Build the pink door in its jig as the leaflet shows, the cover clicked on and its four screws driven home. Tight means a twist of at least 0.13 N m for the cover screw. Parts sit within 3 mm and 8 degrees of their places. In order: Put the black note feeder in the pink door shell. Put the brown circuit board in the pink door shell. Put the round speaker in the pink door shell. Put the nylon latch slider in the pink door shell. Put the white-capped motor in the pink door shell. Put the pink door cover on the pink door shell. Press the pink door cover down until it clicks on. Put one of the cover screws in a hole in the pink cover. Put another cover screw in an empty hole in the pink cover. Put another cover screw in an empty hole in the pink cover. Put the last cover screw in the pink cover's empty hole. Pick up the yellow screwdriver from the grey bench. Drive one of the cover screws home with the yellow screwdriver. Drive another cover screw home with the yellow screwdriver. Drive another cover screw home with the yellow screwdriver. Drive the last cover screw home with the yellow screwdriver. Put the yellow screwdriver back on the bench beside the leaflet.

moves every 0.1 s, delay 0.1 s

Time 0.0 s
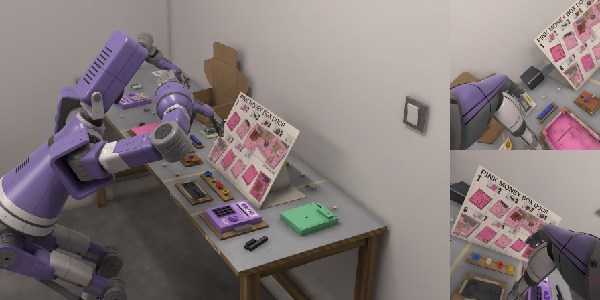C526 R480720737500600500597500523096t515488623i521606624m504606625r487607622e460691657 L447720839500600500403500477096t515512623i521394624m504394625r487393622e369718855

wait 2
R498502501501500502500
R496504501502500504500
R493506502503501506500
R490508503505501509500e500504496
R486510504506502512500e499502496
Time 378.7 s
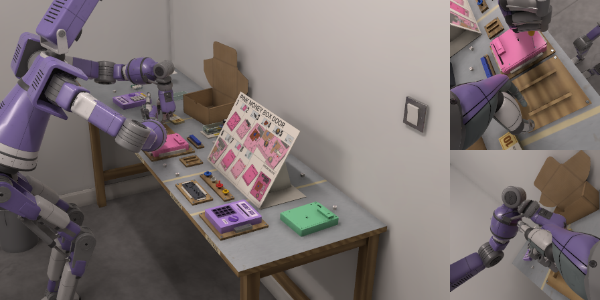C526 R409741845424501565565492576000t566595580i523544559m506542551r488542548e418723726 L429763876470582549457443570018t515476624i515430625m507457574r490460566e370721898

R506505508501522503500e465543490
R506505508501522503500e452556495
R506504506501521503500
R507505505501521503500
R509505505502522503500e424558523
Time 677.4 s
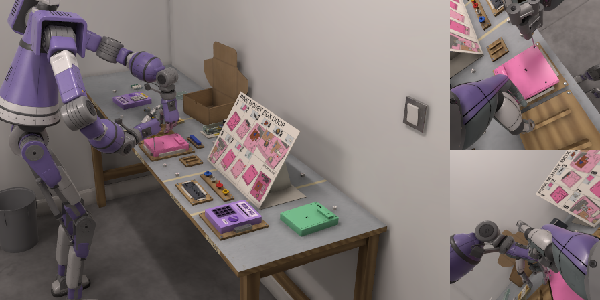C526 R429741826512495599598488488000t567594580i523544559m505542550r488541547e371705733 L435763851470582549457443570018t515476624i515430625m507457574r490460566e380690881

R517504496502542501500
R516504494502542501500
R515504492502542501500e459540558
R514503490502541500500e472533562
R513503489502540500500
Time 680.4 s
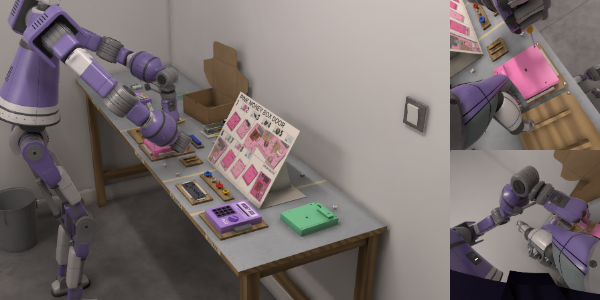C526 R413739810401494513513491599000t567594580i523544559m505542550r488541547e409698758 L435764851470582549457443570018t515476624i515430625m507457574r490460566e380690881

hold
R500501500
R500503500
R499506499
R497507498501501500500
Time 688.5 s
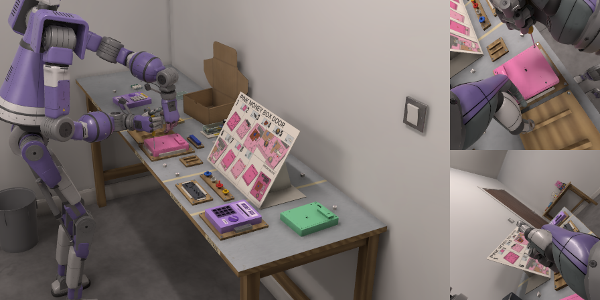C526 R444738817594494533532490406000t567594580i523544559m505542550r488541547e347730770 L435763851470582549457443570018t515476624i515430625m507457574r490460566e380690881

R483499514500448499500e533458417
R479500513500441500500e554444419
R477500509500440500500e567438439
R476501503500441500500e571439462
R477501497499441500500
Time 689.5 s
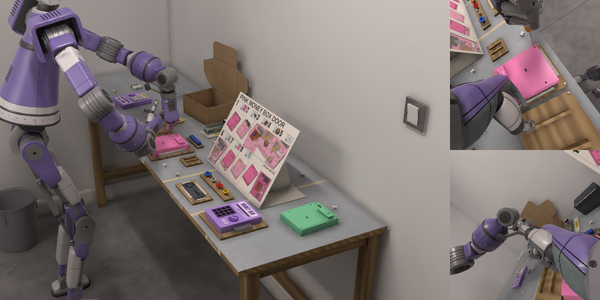C526 R417737821435493576576488564000t567594580i523544559m505542550r488541547e395693736 L435763851470582549457443570018t515476624i515430625m507457574r490460566e380690881

R495500483498457500500
R497500487499468500500e525506539
R499503492500479500500e517505531
R500503496500487500500
R500502499500494500500
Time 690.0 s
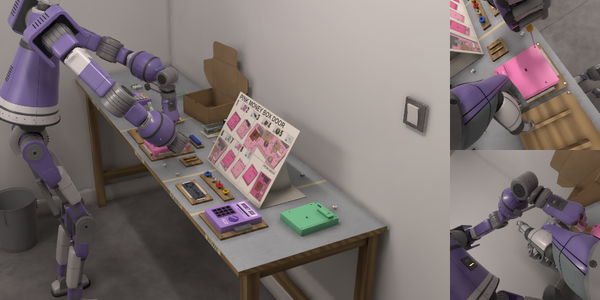C526 R413739810401494516517490598000t567594580i523544559m505542550r488541547e409698757 L435764851470582549457443570018t515476624i515430625m507457574r490460566e380690881

hold
hold
hold
R500502500
R499504500
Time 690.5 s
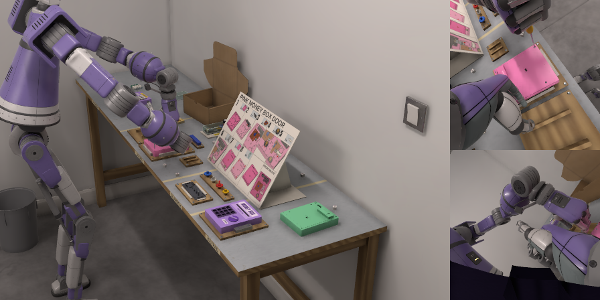C526 R413739810401494513514490599000t567594580i523544559m505542550r488541547e409698758 L435763851470582549457443570018t515476624i515430625m507457574r490460566e380690881

R498506499
R498507499
R498505501500505500500
R499504504500512500500
R500503507500519501500
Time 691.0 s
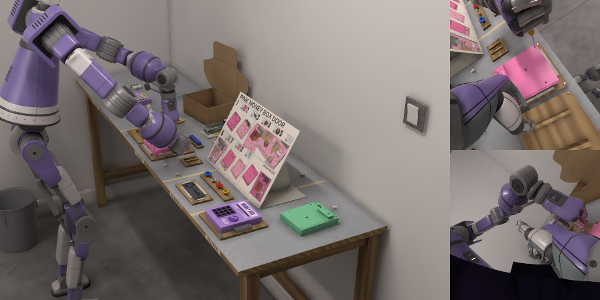C526 R412741811402495520521489597000t567594580i523544559m505542550r488541547e408699756 L435764851470582549457443570018t515476624i515430625m507457574r490460566e380690881

R501503510500525501500
R502503511500530502500
R504503512500533502500
R505504512500535503500
R506505512500536503500
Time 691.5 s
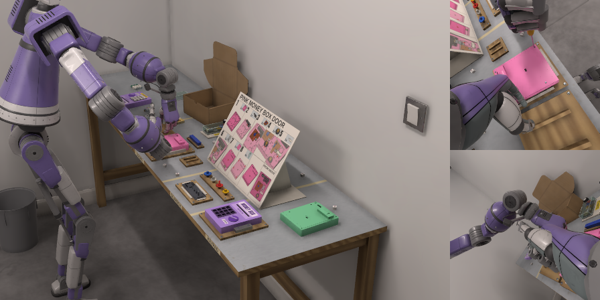C526 R415741819426496567567488574000t567594580i523544559m505542550r488541547e397695740 L435764851470582549457443570018t515476624i515430625m507457574r490460566e380690881

R508506512501538503500
R510507511501539503500
R512507509501540503500
R514507508501539503500
R515506505502538504500
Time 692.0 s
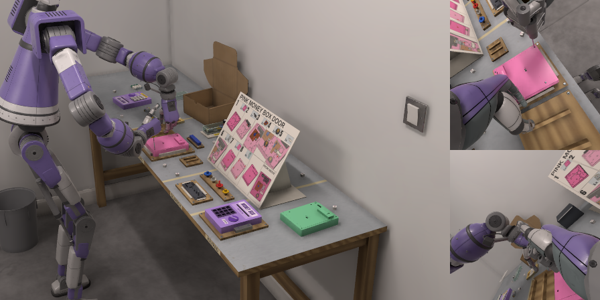C526 R424741826484496599598486516000t567594580i523544559m506542550r488541547e382698731 L435764851470582549457443570018t515476624i515430625m507457574r490460566e380690881

R515506503503538504500e457533510
R514506501503534503500
R512506500503529502500
R509506499503523502500
R507506499504517502500
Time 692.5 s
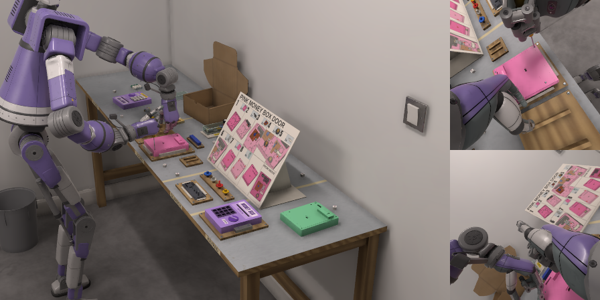C526 R433741826537497593592487463000t567594580i523544559m506542550r488541547e362711737 L435763851470582549457443570018t515476624i515430625m507457574r490460566e380690881

R504506499504510502500
hold
hold
R500498498
R501491496504501500500
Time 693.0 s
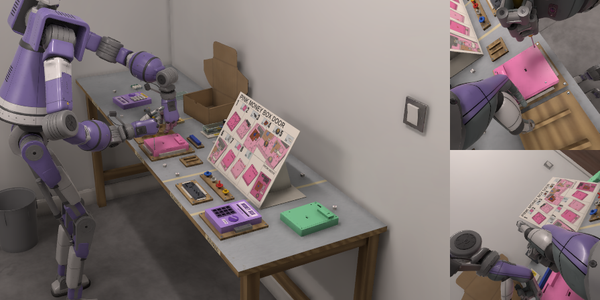C526 R434741826545497589589489455000t567594580i523544559m505542550r488541547e359713739 L435764851470582549457443570018t515476624i515430625m507457574r490460566e380690881

R501490496
hold
R500499500
hold
R499500500500498500500
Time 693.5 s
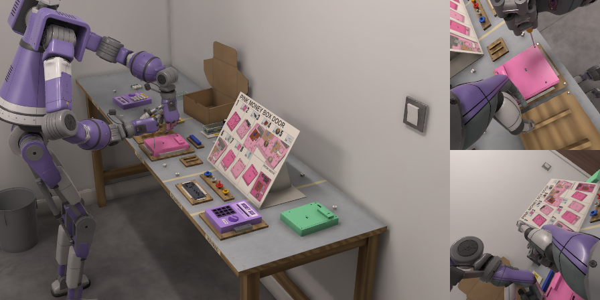C526 R435738825546494589588489454000t567594580i523544559m505542550r488541547e359713739 L435763851470582549457443570018t515476624i515430625m507457574r490460566e380690881

R494499501500485500500
R488497502501471500500
R483497500501457500500
R479499498500448500500
R479500491499442500500
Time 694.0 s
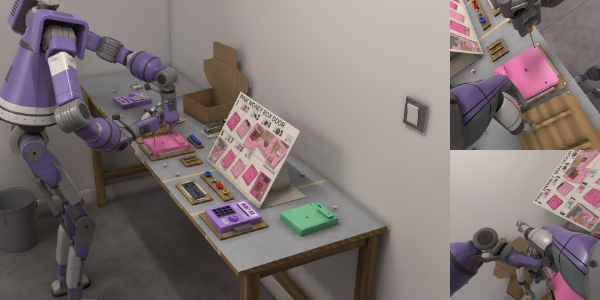C526 R427737826500492600599489499000t567594580i523544559m505542550r488541547e373702731 L435763851470582549457443570018t515476624i515430625m507457574r490460566e380690881

R479501486499440500500
R482502481498439500500
R485502479498439500500
R491501480498447500500
R495501484499457500500
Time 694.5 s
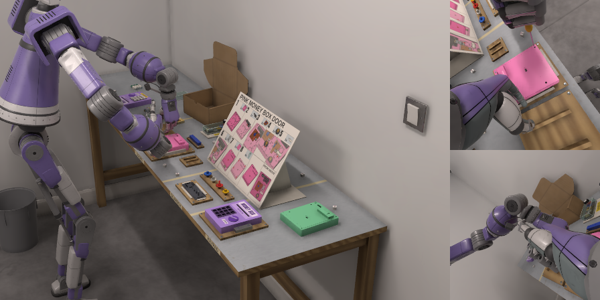C526 R414738815410494543544489589000t567594580i523544559m505542550r488541547e402696745 L435763851470582549457443570018t515476624i515430625m507457574r490460566e380690881

R498502489499470500500
R499503493500481500500
R499502497500490500500
hold
R500500500
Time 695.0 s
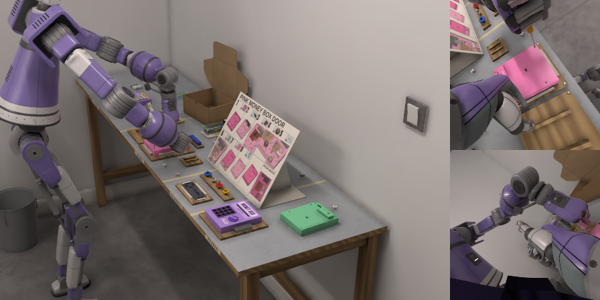C526 R413739810401493513514491599000t567594580i523544559m505542550r488541547e408699757 L435763851470582549457443570018t515476624i515430625m507457574r490460566e380690881

hold
hold
R500501500
R500503500
R498506500
R497508499
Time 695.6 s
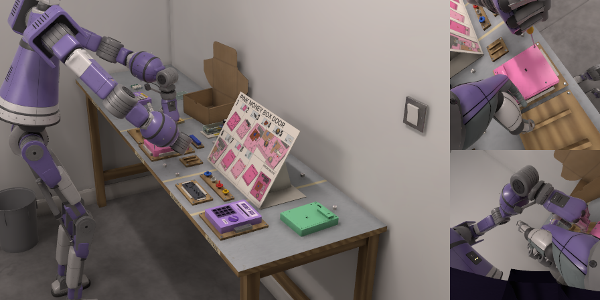C526 R413740810401493513513490599000t567594580i523544559m505542550r488541547e408700759 L435763851470582549457443570018t515476624i515430625m507457574r490460566e380690881

R498506501501505500500
R499504504500511500500
R499503507500518501500
R501503509500524501500
R503503511500529502500
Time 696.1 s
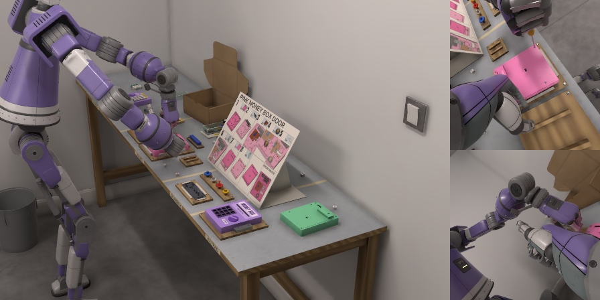C526 R413741813407496536536488593000t567594580i523544559m505542550r488541547e403699750 L435764851470582549457443570018t515476624i515430625m507457574r490460566e380690881

R503503512500533502500
R505504512500535503500
R506505512500537503500
R508506512500538503500e473499479
R510507511501539503500e471505484
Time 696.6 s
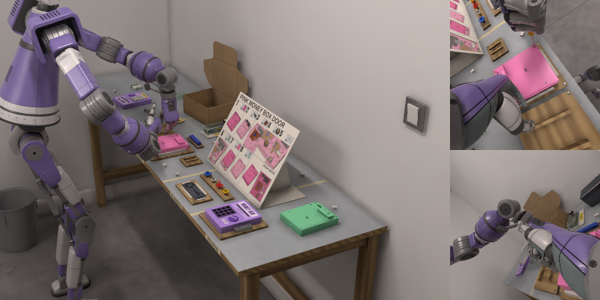C526 R417741822444495583583487555000t567594580i523544559m505542550r488541547e390695735 L435763851470582549457443570018t515476624i515430625m507457574r490460566e380690881

R512507509501540503500
R514507507501540503500
R515506505502538504500
R515506503503537504500
R514506501503534503500
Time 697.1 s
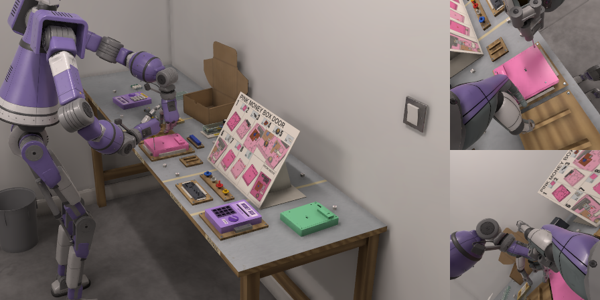C526 R428741827509495599599487490000t567594580i523544559m506542550r488541547e370705733 L435764851470582549457443570018t515476624i515430625m507457574r490460566e380690881

R512506500503529502500
R510506499503523502500
R508507499503519502500
R504507499503512502500
R501506499
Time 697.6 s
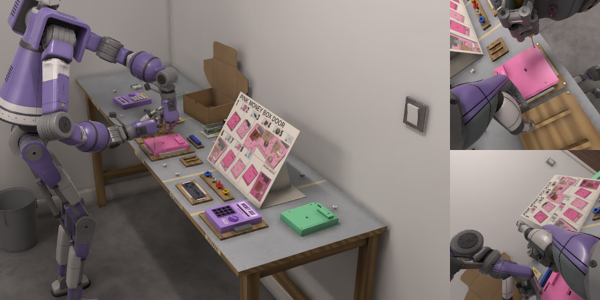C526 R434741826545497589588487455000t567594580i523544559m506542550r488541547e352716743 L435763851470582549457443570018t515476624i515430625m507457574r490460566e380690881

hold
R499506499
R499505499
R500499498
R501491496
R501490496
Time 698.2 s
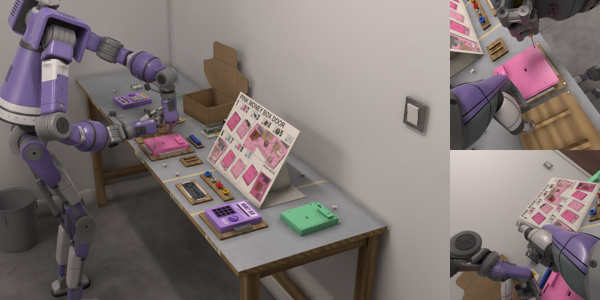C526 R434741826545496589588489455000t567594580i523544559m505542550r488541547e352716742 L435764851470582549457443570018t515476624i515430625m507457574r490460566e380690881

hold
hold
R500500501501500500500
R500500500501498500500
R495499501501487500500
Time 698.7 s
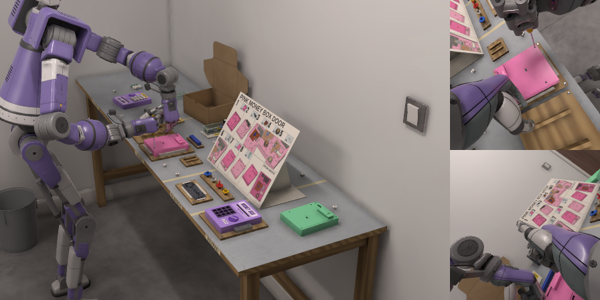C526 R435738825545494589588490454000t567594580i523544559m505542550r488541547e352715741 L435763851470582549457443570018t515476624i515430625m507457574r490460566e380690881

R488497502500473499500
R483497501500457499500
R479499497500446500500
R479500490500442500500
R479501485499440500500
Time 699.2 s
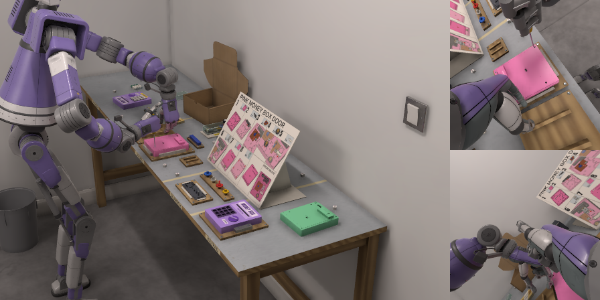C526 R426737826491492599599488508000t567594580i523544559m505542550r488541547e377699730 L435763851470582549457443570018t515476624i515430625m507457574r490460566e380690881

R481501481498438500500
R485502479498438500500
R491502481498446500500
R495501484498457500500
R498501489499470500500
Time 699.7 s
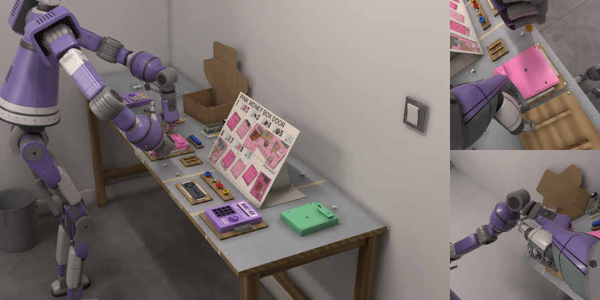C526 R414738813407493536537490592000t567594580i523544559m505542550r488541547e404698750 L435764851470582549457443570018t515476624i515430625m507457574r490460566e380690881

R499502493500481500500
R500502497501490500500
hold
hold
hold
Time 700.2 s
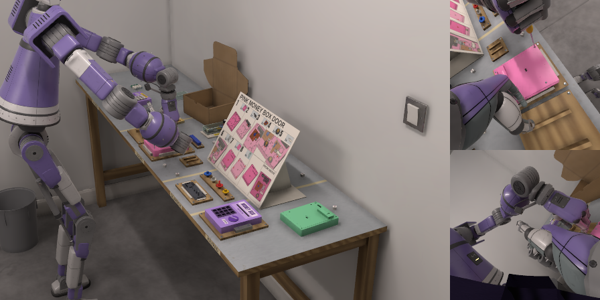C526 R413739810401493513513490599000t567594580i523544559m505542550r488541547e408700758 L435763851470582549457443570018t515476624i515430625m507457574r490460566e380690881

R499502501
R499504500
R499507499
R498508499500501500500
R498506502500506500500
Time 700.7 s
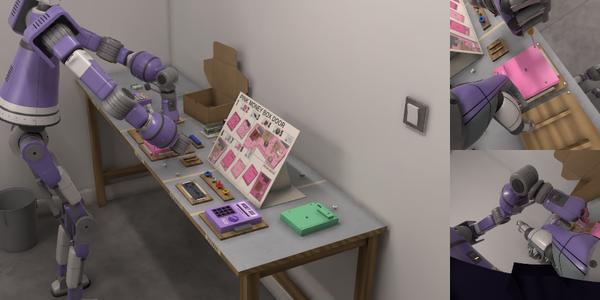C526 R413741810401493513514489598000t567594580i523544559m505542550r488541547e408701759 L435763851470582549457443570018t515476624i515430625m507457574r490460566e380690881

R498503504500512500500
R499503507500519501500
R501503509500524502500
R503503511500529502500
R503504512500532502500
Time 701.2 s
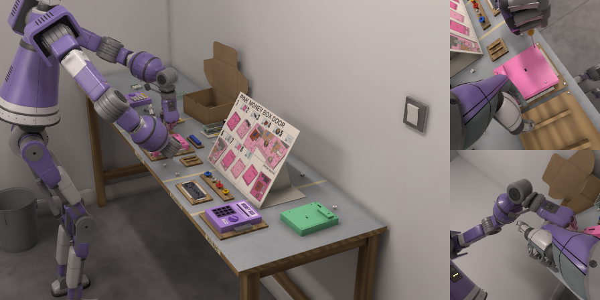C526 R413741815412495546547488588000t567594580i523544559m505542550r488541547e400699746 L435764851470582549457443570018t515476624i515430625m507457574r490460566e380690881

R505504512500535503500
R506505512500537503500
R508506512500538503500
R510507511501539503500
R512507509501539503500
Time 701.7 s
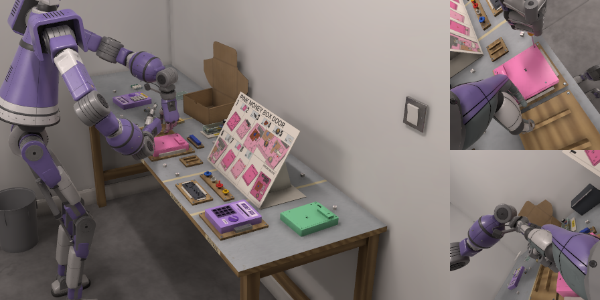C526 R419741824457495590590486542000t567594580i523544559m506542550r488541547e385697733 L435763851470582549457443570018t515476624i515430625m507457574r490460566e380690881

R514507508502540504500e458521497
R515506505502539504500e452529506
R515506503503537504500
R513506501503533503500
R512506500503529503500
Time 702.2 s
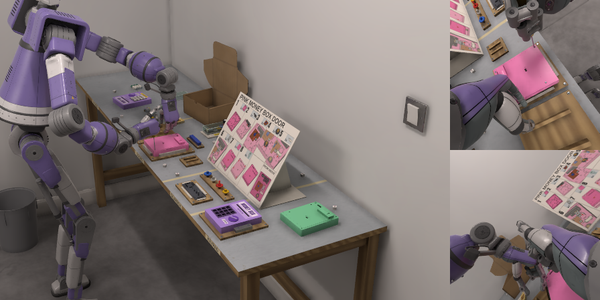C526 R430741827521496598597486479000t567594580i523544559m506542550r488541547e361710736 L435764851470582549457443570018t515476624i515430625m507457574r490460566e380690881

R509506499504523502500
R507506499504517502500
R504507499504511502500
hold
R499506500
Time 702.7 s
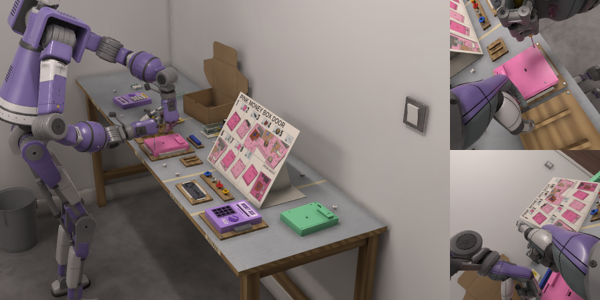C526 R434741826545496589588487455000t567594580i523544559m506542550r488541547e348718745 L435763851470582549457443570018t515476624i515430625m507457574r490460566e380690881

hold
R499505500
R500498498
R501491496
R501490497
R500494499
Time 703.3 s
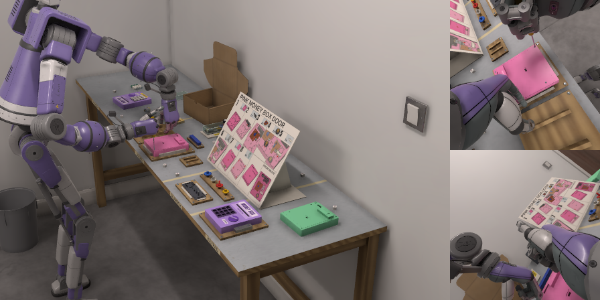C526 R435739825545495589588489454000t567594580i523544559m505542550r488541547e347717744 L435764851470582549457443570018t515476624i515430625m507457574r490460566e380690881

hold
hold
R495498501500485500500
R488497503500470500500
R483498500500457500500
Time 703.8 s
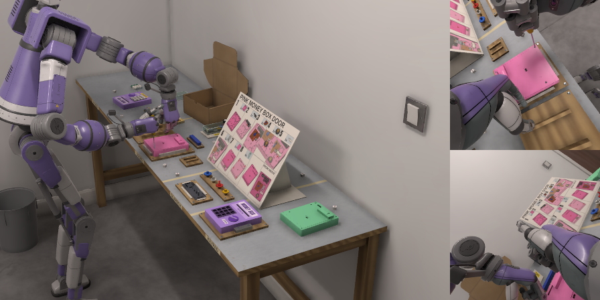C526 R433738826539493592591489460000t567594580i523544559m505542550r488541547e350715741 L435763851470582549457443570018t515476624i515430625m507457574r490460566e380690881

R481500497500452500500
R480500492500446499500
R480500487500442500500
R482501481498439500500
R485502479498439500500
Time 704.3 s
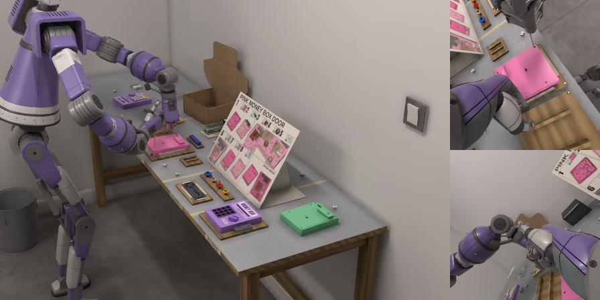C526 R420737823454492588588487545000t567594580i523544559m505542550r488541547e387695732 L435763851470582549457443570018t515476624i515430625m507457574r490460566e380690881

R490502480498445500500
R495501483498456500500
R498501487499468500500
R499503492500478500500
R499503496500488500500
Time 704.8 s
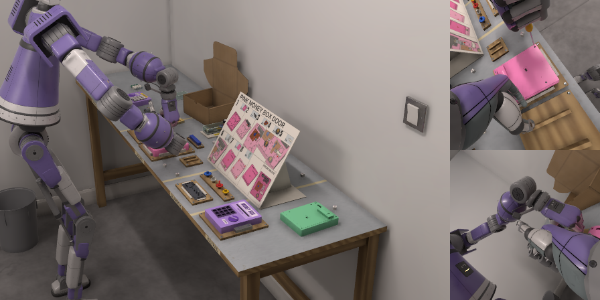C526 R413738811402493520520490597000t567594580i523544559m505542550r488541547e407700756 L435763851470582549457443570018t515476624i515430625m507457574r490460566e380690881

R500501499
hold
hold
R500502500
R499504500500500499500
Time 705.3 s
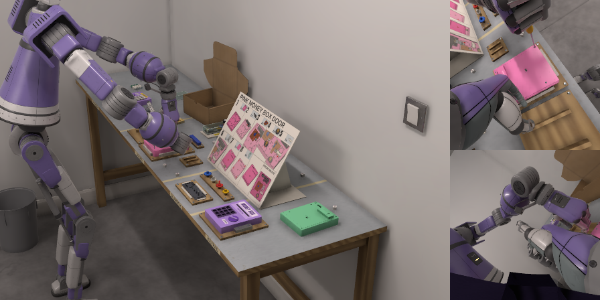C526 R413739810401493513514490599000t567594580i523544559m505542550r488541547e407700758 L435763851470582549457443570018t515476624i515430625m507457574r490460566e380690881

R498507499
R497508499
R498506502500505500500
R499504504500512500500
R499503506500518501500
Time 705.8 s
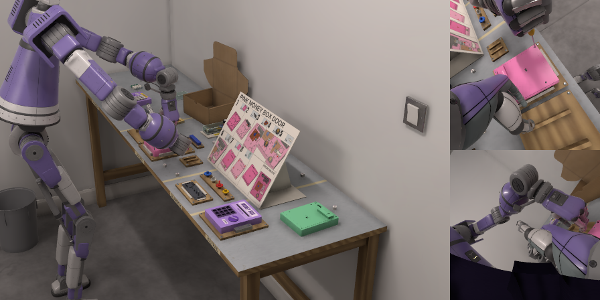C526 R413741810401495515516489598000t567594580i523544559m505542550r488541547e407701758 L435763851470582549457443570018t515476624i515430625m507457574r490460566e380690881

R501503509500523502500
R502503510500526503500
R502503511500528503500
R503504511500530503500
R504505511500530503500
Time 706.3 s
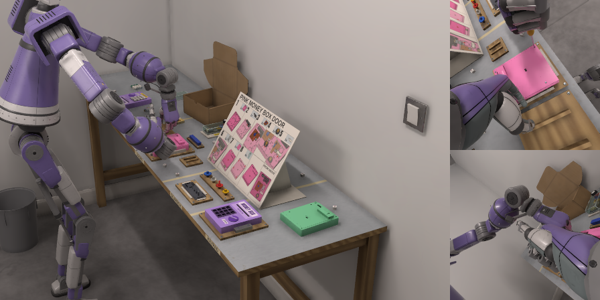C526 R414741817418495557557488581000t567594580i523544559m505542550r488541547e396698741 L435764851470582549457443570018t515476624i515430625m507457574r490460566e380690881

R505506510500529503500
R506506509501530503500
R507507508501530503500
R508507508502530504500
R509507507502529504500
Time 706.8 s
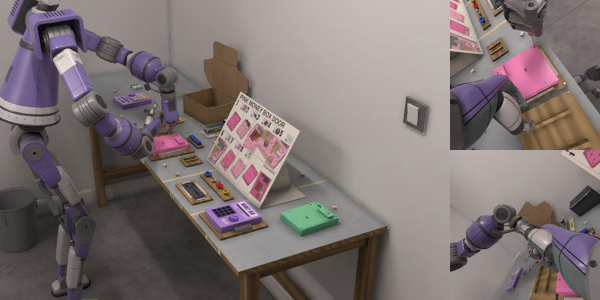C526 R419741824457496590590487542000t567594580i523544559m506542550r488541547e383698732 L435764851470582549457443570018t515476624i515430625m507457574r490460566e380690881

R509507505502526504500
R508507503503522504500
R506507502503517504500
R503507501503511504500
hold
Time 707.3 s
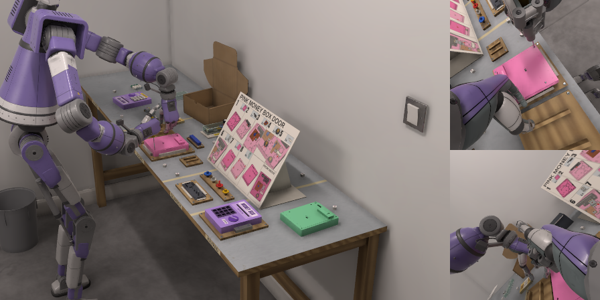C526 R425741827492497600599487507000t567594580i523544559m506542550r488541547e372703732 L435764851470582549457443570018t515476624i515430625m507457574r490460566e380690881

hold
hold
R502498497
R504490495
R504489497
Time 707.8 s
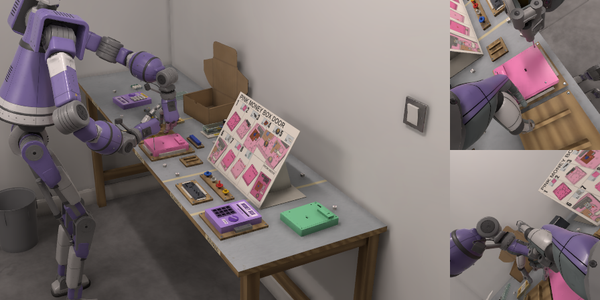C526 R426741826494497600599489505000t567594580i523544559m505542550r488541547e371702731 L435764851470582549457443570018t515476624i515430625m507457574r490460566e380690881

R501494499
hold
hold
R494499498501485500500
R488497496501469500500
